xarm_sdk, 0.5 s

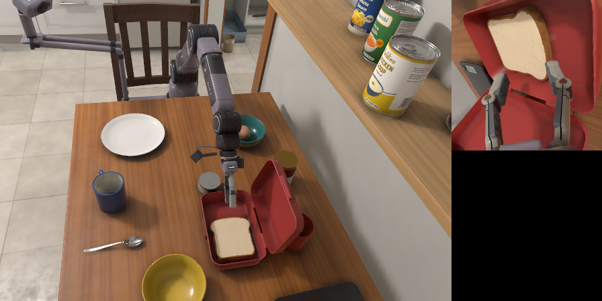R 643 20 77, 65 -3 -75, -75 4 -66, 42. Camera 1109 -189 779, -65 25 -72, 24 96 11
arm.set_servo_cartesian([642.9, 20.2, 76.5, -139.0, 0.2, -93.1])
arm.set_gripper_position(389)

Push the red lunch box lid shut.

arm.set_servo_cartesian([638.6, 20.7, 88.5, -138.8, 0.3, -93.1])
